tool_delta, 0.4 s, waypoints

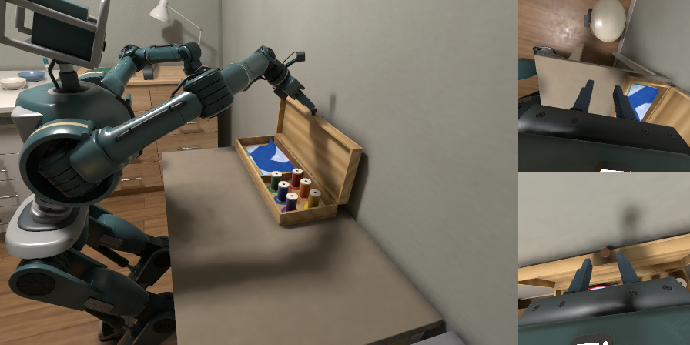R 171 291 951, 73 64 24, 31 0 -95, 45. L -197 386 1128, 17 98 5, 94 -17 30, 36. Base. Camera 1354, 3 51 86, 100 -5 0

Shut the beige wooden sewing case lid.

R499503536 L500500500 B500500500
